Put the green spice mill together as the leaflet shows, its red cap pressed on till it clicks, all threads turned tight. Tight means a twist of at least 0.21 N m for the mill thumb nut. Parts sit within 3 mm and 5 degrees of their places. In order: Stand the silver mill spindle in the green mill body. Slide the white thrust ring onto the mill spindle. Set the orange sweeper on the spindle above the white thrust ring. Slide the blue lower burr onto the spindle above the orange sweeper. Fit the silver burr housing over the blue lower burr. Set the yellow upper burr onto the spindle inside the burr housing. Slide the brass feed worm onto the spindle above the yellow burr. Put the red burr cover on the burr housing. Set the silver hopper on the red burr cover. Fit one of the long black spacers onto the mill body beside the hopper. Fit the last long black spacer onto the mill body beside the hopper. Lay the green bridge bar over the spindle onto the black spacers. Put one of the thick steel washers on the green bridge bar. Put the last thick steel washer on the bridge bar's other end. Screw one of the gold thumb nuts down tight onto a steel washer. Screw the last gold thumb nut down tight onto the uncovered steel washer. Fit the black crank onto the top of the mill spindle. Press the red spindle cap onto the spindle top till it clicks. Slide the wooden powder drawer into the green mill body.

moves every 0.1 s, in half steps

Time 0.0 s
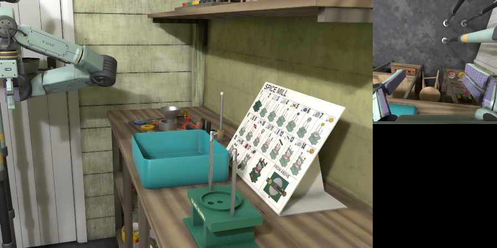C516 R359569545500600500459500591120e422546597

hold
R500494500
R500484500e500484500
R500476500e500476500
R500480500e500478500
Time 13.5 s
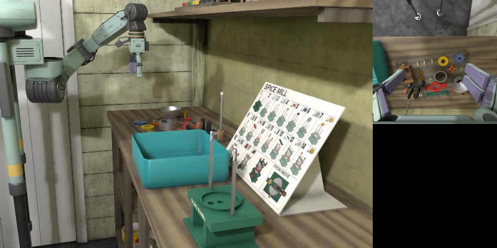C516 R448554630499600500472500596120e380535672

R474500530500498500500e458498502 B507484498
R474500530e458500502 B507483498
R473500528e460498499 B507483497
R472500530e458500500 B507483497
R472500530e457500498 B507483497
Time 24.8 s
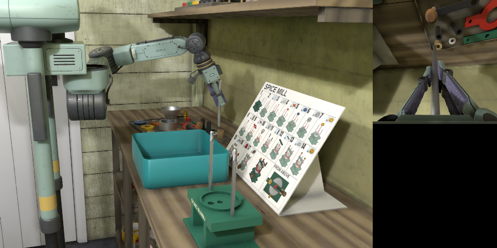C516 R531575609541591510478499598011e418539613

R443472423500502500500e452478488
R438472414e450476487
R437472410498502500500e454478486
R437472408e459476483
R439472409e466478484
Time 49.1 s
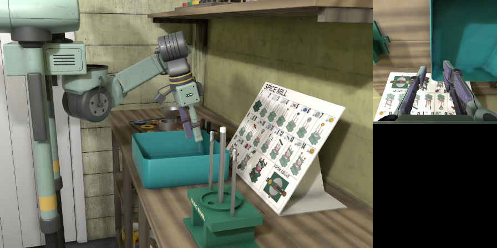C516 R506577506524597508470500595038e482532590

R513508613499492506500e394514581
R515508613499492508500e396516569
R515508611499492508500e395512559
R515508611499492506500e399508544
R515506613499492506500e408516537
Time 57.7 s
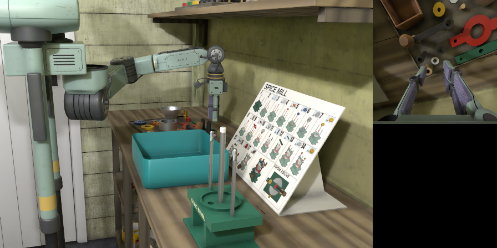C516 R527594620500600500496500600038e438548614

R500536500
R500522500
R500512500
hold
R500502500
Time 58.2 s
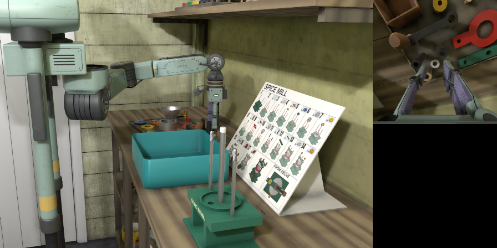C516 R527600620500600500496500600038e437551615

hold
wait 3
R500516500
R500532500
R500540500
R500538500e496510501
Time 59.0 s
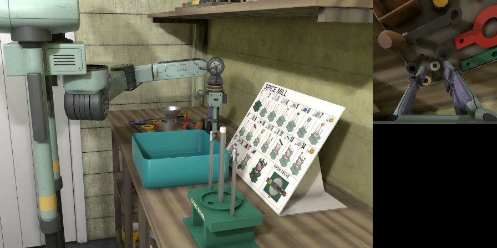C516 R527605620500600500495500600038e437554615

R498530500e496504501
R500518500e498504500
R500508500e498504500
Re500504500
R500502500500500500490
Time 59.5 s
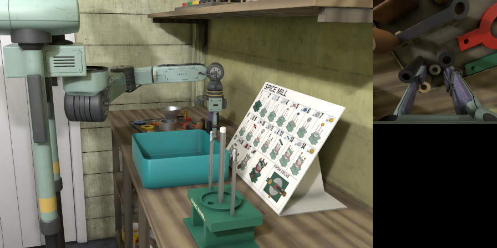C516 R527609620500600500496500600038e436555615

R500502500500500500490
R500502500500500500490
R500502500500500500483
hold
hold
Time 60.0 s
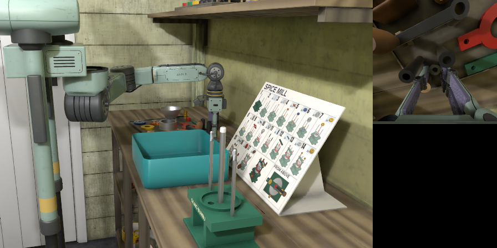C516 R527609620500600500496500600024e436555615

hold
hold
hold
hold
hold
hold
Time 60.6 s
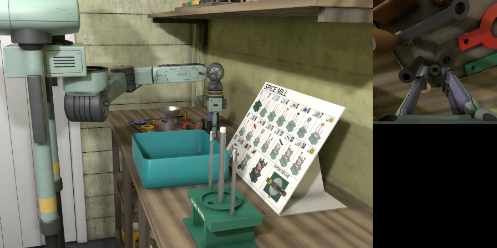C516 R527609620500600500496500600024e436555615

R500484500
R500462500
R500430500
R498410500e507452493
R494412501e501448492
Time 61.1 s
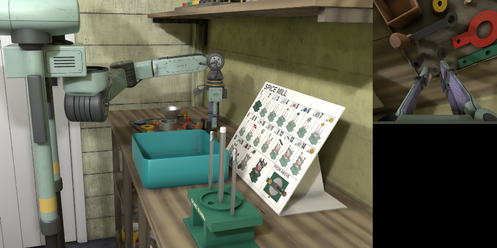C516 R526597620500600500496500600024e437549614

R484428500
R458458500
R431484499
R411506500
R399516500e395494496
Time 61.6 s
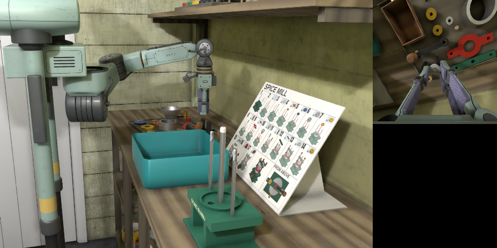C516 R513587619501600501496499600024e425545614

R393526500e389480487
R391532501e391494482
R397538500e399518481
R399540500e404526477
R399540500e405526470
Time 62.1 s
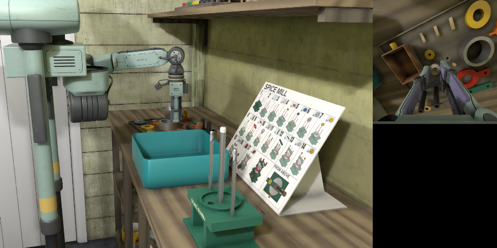C516 R486595620501600500496500600024e396546610

R403538499e409528466
R419532499e427522467
R439526500e446518473
R466526501e468516484
R486526500e487510494
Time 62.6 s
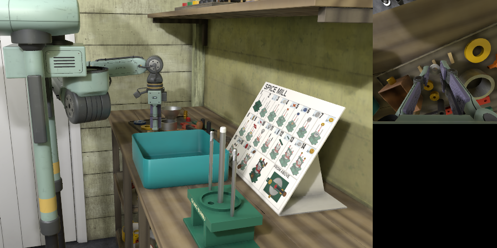C516 R467604619501600500496500600024e378552602

R496522499e500508500
R500516500
R500510500
R500506500500500500515
hold
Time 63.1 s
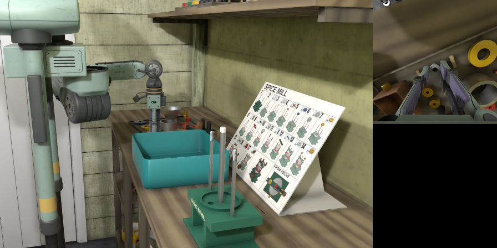C516 R466608619500600500496500600025e378554602

hold
hold
hold
hold
Re500516502
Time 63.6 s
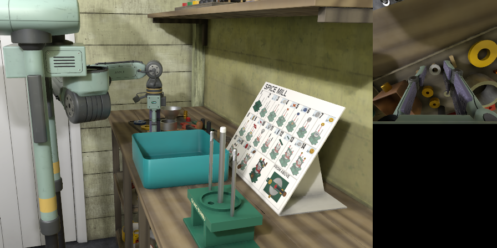C516 R466608619500600500496500600039e378554602

Re505542505
hold
hold
hold
hold
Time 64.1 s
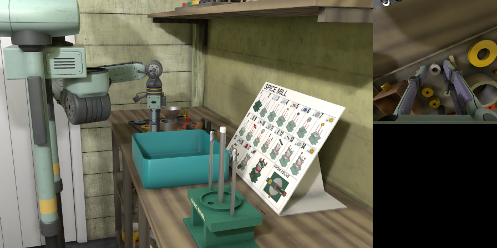C516 R466608619500600500496500600039e378559603

hold
R500484500
R498470502500502498500
R489466506501506492500
R479472511502510488500
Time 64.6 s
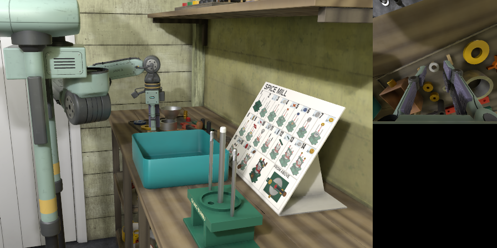C516 R465602620504600501498500600039e377558602

R470482514503514479500
R466488517502518473500e459612465
R472490516504520469500e465620462
R485492508502520469500e481594466
R502488498502520471500e495580475
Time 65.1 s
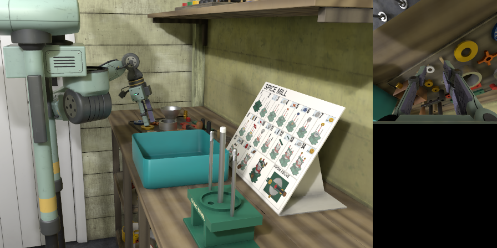C516 R459598623529596500514495599039e367579593

R517488490500520472500
R528490486498520472500
R530488484499518476500
R524492485498514482500
R519496489498510486500
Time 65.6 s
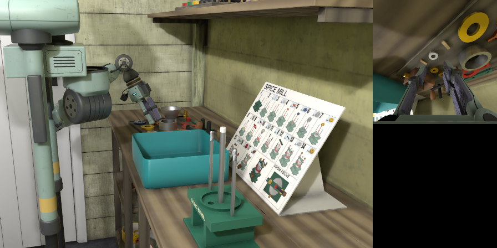C516 R465596620548588493529492595039e369592590

R511504494
R506510497500502498500
hold
R500504500
R498502500
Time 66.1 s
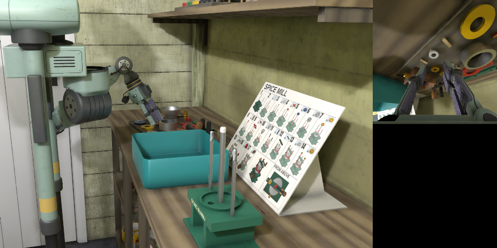C516 R466597619550586492530491595039e369595589

hold
hold
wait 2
R500516500e509526495
R500532500e523554489
R502540500e526562484
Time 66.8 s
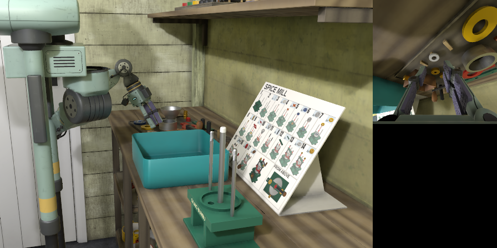C516 R466601619550586492530491595039e371600588

R502538500e518548483
R500528500e513532488
R498518500500500500500e511524492
R500510500e507516495
hold
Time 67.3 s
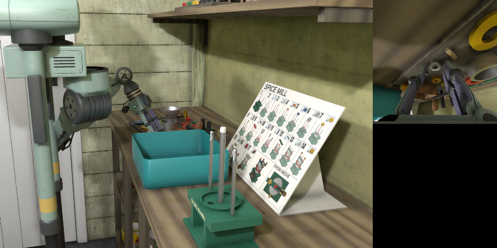C516 R466607619550586492530491595039e375609585

hold
R500500500500500500476
hold
hold
hold
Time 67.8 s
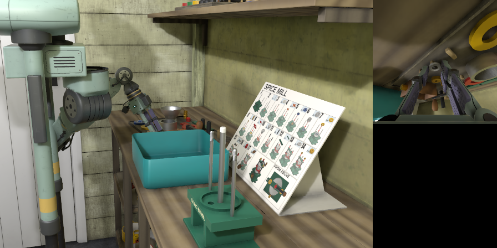C516 R466607619550586492530491595025e375609585

hold
hold
hold
hold
hold
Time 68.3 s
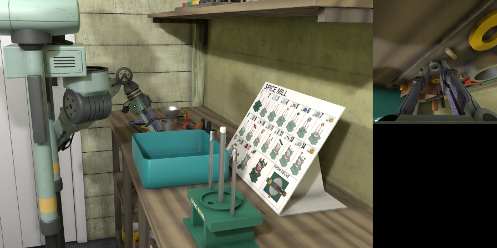C516 R466607619550586492530491595024e375609585

hold
R502482498e489474510
R503460494e474444518
R511442476e465418523
R522434453500496500500e479426525
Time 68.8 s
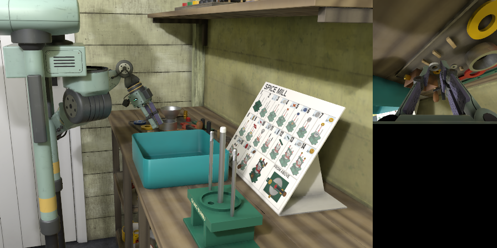C516 R468598616550587493529491595024e371599588

R533432431500494500500e498442529
R542436420500494498500e514452532
R543438413498496498500e519448536
R543438413498496498500e525442539
R543436413498494498500e532432542
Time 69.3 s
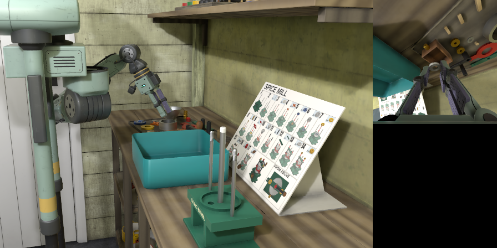C516 R478581594550586496524491597024e373583597

R541436412498494498500e538422541
R539438414498494498500e544416539
R539436412500494500500
R536440410500496498500
R538444408498496498500e558398523
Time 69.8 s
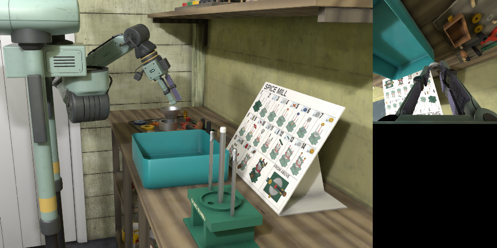C516 R488565570550586499518491598024e386559607

R538450406498494498500
R537456402498494500500
R537460400500494498500e591402504
R537464398498494498500e592402492
R534472396498494498500e590400478
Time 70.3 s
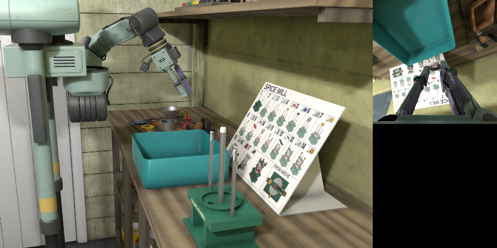C516 R498554544550587502512491599024e407530608

R534476394498494498500e616416474
R534480392500492498500e644438476
R534482392498492500500e661452466
R532484391498494500500e659458450
R529486389500494498500e653464435
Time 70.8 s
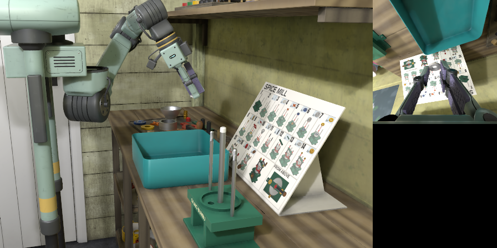C516 R506550515550587505505491599024e444512599

R527488389500492498500e645472420
R525488388498492498500e639480407
R525488386498494500500e633490397
R523488386500494500500e624500386
R521488386500494498500e609508380
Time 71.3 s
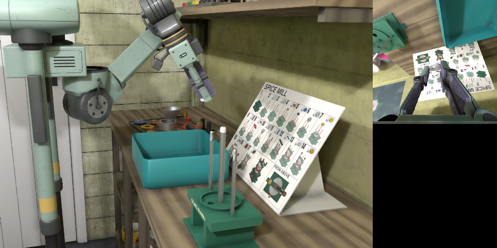C516 R512547486549587509498491600024e479507573

R519488386500494498500e590508377
R517488387500494498500e572508375
R515490387500494498500e556508375
R513490385498494498500e542508377
R513490387498494500500e528506379
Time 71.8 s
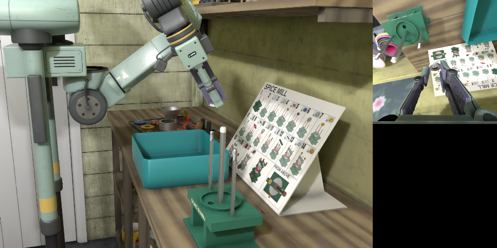C516 R517543456549586513491491599024e497509539

R512490391498494500500e514506383
R510490398498496498500e506506392
R507494420498498498500
R507500445500498498500
R504506469
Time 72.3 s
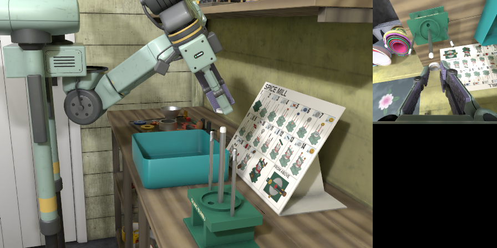C516 R519542435549586515486490599024e498510514

R502510488
R502510498
hold
R500502500
hold
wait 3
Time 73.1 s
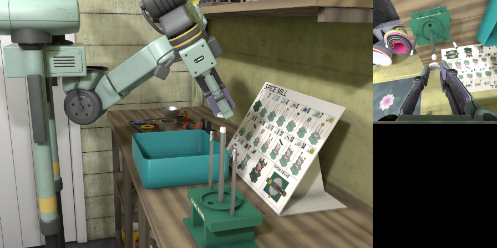C516 R519544434549586514487491599024e499511513

R498512500
R498524502
R498526502
R498522500
R500518500
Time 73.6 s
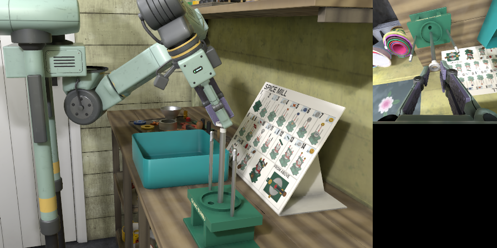C516 R518549434549586514487491599024e500513513

R500514500
R500508500
R500504500
hold
hold
hold
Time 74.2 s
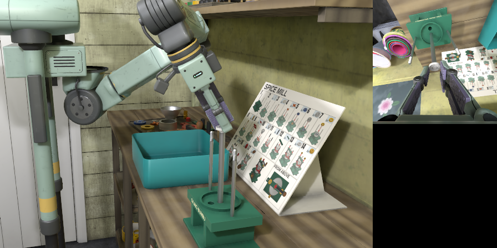C516 R518551434549586514487491599024e501514514

R500518500
R500536500
R500556500e511518507
R500566500e513522506
R500584500e519532504
